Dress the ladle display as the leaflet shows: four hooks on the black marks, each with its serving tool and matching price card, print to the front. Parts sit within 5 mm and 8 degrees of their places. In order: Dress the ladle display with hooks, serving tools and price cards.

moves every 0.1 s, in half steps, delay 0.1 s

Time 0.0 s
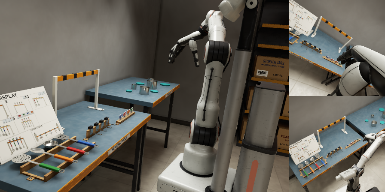C512 R561519616500600501412500547136t521485675i530648677m506649678r482650673l460647646e578499512

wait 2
Ri501500500m501500500r500485502l500497502
Ri503500500m502500500r501441491l502469509
Ri503500500m503500500r502417458l509424494
Rr503431425l510415454
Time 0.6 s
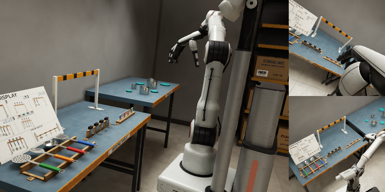C512 R561519616500600501412500547136t521485675i532648677m507649678r483606670l462625654e578499512

Rr502470436l506447436
Rl501486452
Rr501500492l500500482
Rr501500497l501500496
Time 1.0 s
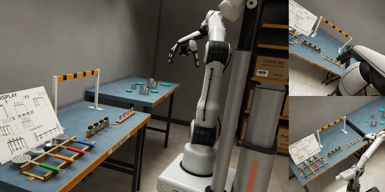C512 R561519616500600501412500547136t521484675i533648677m509649678r485557596l469554591e578499512

Rl501500497 B501498500
B505492500
Rl501501498 B511485500
Rl501501498 B516477500
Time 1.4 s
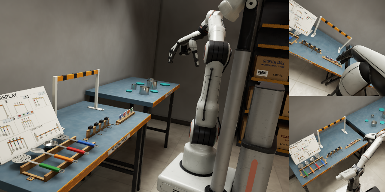C512 R561519618500600501412499547136t521484675i533648677m509649678r486557594l470554587e578499514

B521470499
B525463499
R499500503l500501499 B529458499
B532454500
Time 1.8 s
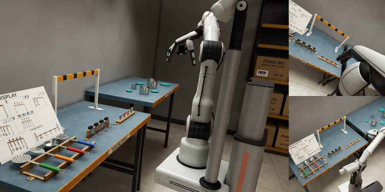C512 R559519635500600501412500547136t521484675i533648677m509649678r486557594l470555585e576499529

B535450500
B537447499
B538444499
B538444499
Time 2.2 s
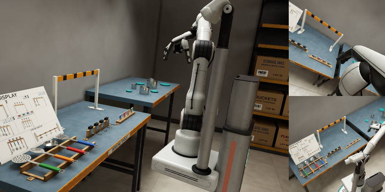C512 R556519663500600501412500547136t521484675i533648677m509649678r486557594l470556585e573499555

B539443499
B539444499
B537447500
B534450500
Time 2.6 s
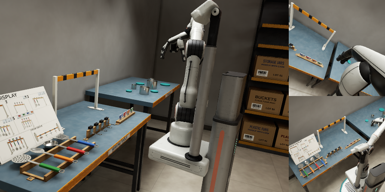C512 R553519693500600501412500547136t521484675i533648677m509649678r486557594l470556585e569499586

B531454499
Ri501500500 B529458499
B525465500
B520471500
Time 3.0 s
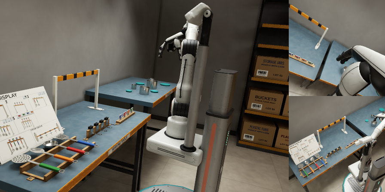C512 R551519717500600500412500548136t521484675i534648677m509649678r486557594l470556585e567499611

B515478499
B510485499
B505492500
hold
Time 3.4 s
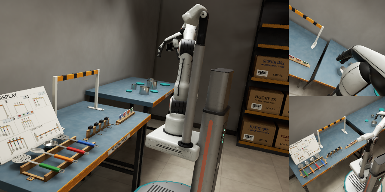C512 R550519727500600500412500548136t521484675i534648677m509649678r486557594l470556585e566499624

hold
hold
hold
R497500499i500499501
R484506491t500506501i500491501m500494500
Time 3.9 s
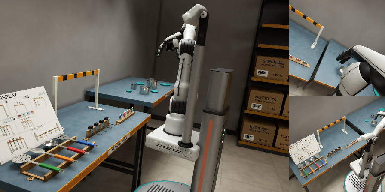C512 R550519727500600501412500548136t521484675i534648677m509649678r486557594l470556585e566499624

R467512483t500511501i500486501m500488500
R447520474t500512501i500489500m500488500
R430526465500498500500t500512500i500490499m500488500
R421530458t500512500i500489500m500488500
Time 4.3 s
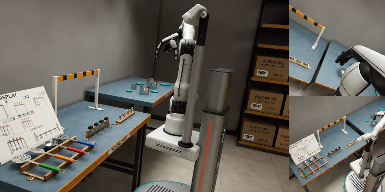C512 R543522724500600500412500548120t521495677i534635678m509638678r486557594l470556585e565499618

R416532455500498500500t500512500i500488500m500488500
R413536452501496502500t500513500i500487500m500488500
R410538451t500512500i500488500m500488500
R412538451501496502500t500511500i500488500m500488500
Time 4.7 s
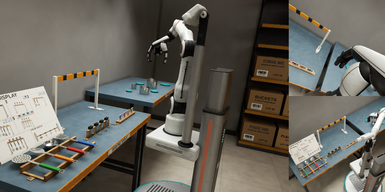C512 R525529714501600500411501546090t521510677i534620678m509623678r486557594l470556585e567500608

R416538451t500510500i500488500m500488500
R416542449501496502500t500510500i500488500m500488500
R415542447t500509500i500494500m500488500
R418544448501496504500t500509500i500495500m500495500
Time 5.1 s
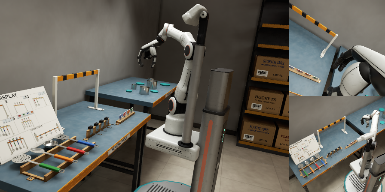C512 R507538704502600500410502544060t521524677i534604678m509607678r486557594l470556585e574502602

R421544447t500508500i500496500m500495500
R422548444501496504500t500507499i499493499m500495499r500500498l500500499
R424548444t500499500i500499500m500498500r499500500l500499500
R428550442499496503500t500503500i500498500m500498500l501500500
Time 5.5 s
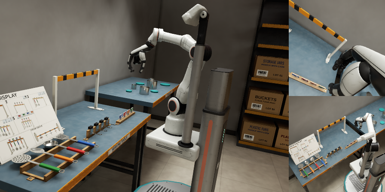C512 R489548692501600501409501541042t522534676i534597678m509599678r486557594l470556585e582503602

R432552441499496503500t501513497i500495499m500494498r500501497l500501497
R436556439t500502500i500499500m500499500r500501500l500501500
R439556436500496504500t500496501i500503501m500502501r500500501l500500501
R444558434i500505501
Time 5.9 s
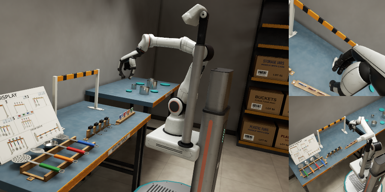C512 R473560679501600500408501540030t522542675i533593677m509594677r486558592l469556583e586503608

R450564432499496503500
R458566431501496502500t500499500
R462568429501496502500
R465568428
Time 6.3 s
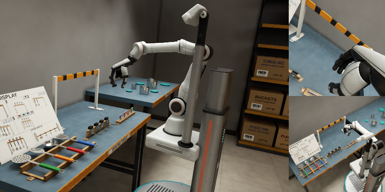C512 R461575662501600501407501536042t522535677i533598678m509598678r486557594l470556585e588502615

R465570428499498503500
R467572427499496503500
R469572433
R473574442
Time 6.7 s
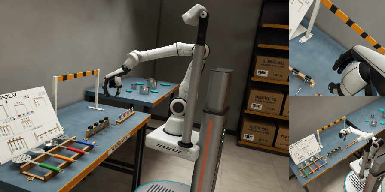C512 R454589648501600501406500535042t522535677i533598678m509598678r486557594l470556585e585501620

R478574455498498501500
R489564472
R495548487
R500526496
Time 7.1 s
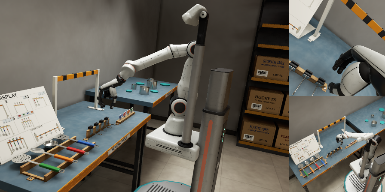C512 R449604638501600501406501534042t522535677i533598678m509598678r486557594l470556585e576499623

R500508500499500503500
R501500502
hold
hold
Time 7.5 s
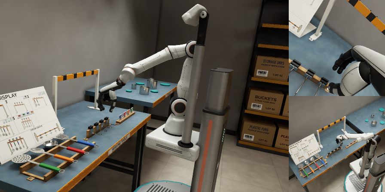C512 R449608637500600500406500533042t522535677i533598678m509598678r486557594l470556585e575499623

hold
R503498501
hold
R501498502
hold
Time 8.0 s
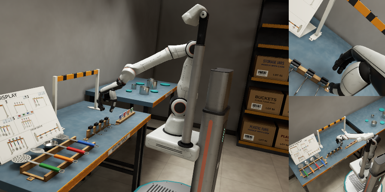C512 R449608637500600500406500533042t522535677i533598678m509598678r486557594l470556585e575499623

hold
hold
R505514490t500502500i500498500m500498500
R507528480t500509498i500495499m500495498r500500498l501500498
R507530480t500503500i500498500m500498500r500500499l501500500
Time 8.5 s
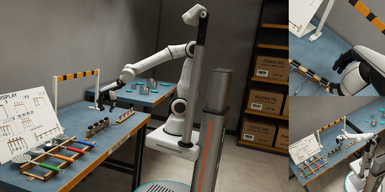C512 R449609636500600500406500534041t522535677i533598678m509597678r486557594l470556585e575499623

R505522485t500508499i500496499m500496499r500500498l500500498
R503512492t500497501i500501500m500501501r500500501l500500501
hold
Ri500501501
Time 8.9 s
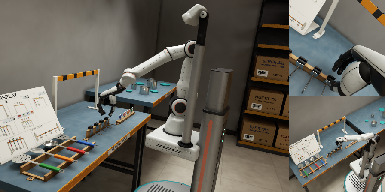C512 R450614633500600500406500533030t522542676i533594677m509593677r486557592l470556583e573499624

hold
R501500502t500503500i500498500m500497500
R501514502t500505500i500494500m500495500
R501528502t500505500m500495500
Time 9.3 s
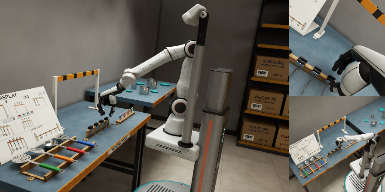C512 R450615633500600500406500533031t522540677i533593678m509592678r486557594l470556585e572499624

R503532501t500504500i500495500m500495500
R503524501t500504500i500494500m500495500
R500514500t500504500i500494500m500495500
Rt499504500i500494500m500495500
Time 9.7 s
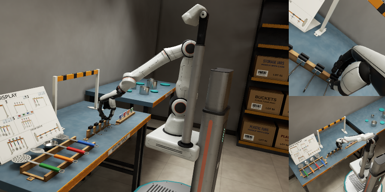C512 R450620633500600500406500533020t522545677i533586678m509586678r486557594l470556585e569499624

R503500501t499504500i500494500m500495500
Rt500504500i500494500m500494500
Rt500502499i500497499m500498499
Rt501509497i499494497m500495497r500500497l501500498
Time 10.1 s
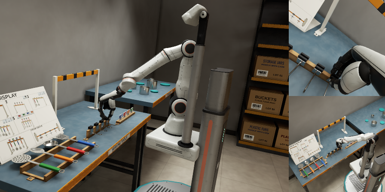C512 R450621633500600500406500533013t521548677i534582679m509582679r486557594l470556585e568499624

Rt501516494i498491496m500493495r500500496l501500496
R503498501t502518494i498490496m500491495r500500496
R502484499i498489496m499491496r500500496l501501496
R502468499r500500496l501501496
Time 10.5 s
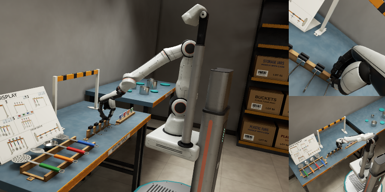C512 R450621633500600500406500534011t522550676i534582678m509582677r486557589l470556581e568499624

R501444502r500501496
R500424504r500501496l500501497
R495406515r500501496l500501497
R489400528
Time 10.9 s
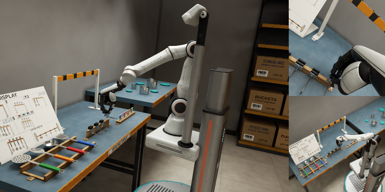C512 R450607634499600500406499534011t522550676i534581678m509582678r486557584l470557576e575499623

R482406548r499501497l500501497
R475418563
R471424576r499502498l500501498
R472430582
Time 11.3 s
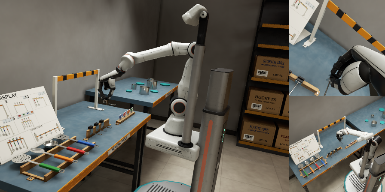C512 R446587645500600500406500533011t522550676i534581678m509582678r486558581l469559573e578500622

R473432584
R471434584r500502499
R471434584
R471434584
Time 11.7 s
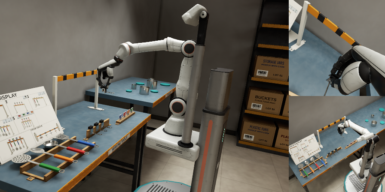C512 R439573663500600500406500533011t522550676i534581678m509582678r486560580l469559572e570499622

R473432584
R472434582
R472434582
R470432583
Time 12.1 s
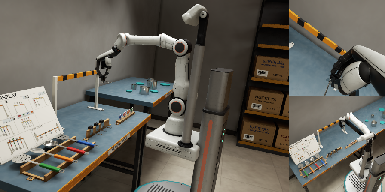C512 R433558681500600500406500533011t522550676i534581678m509582678r486561580l469559572e559499627

R468436579
R464440578
R452452570
R445466556
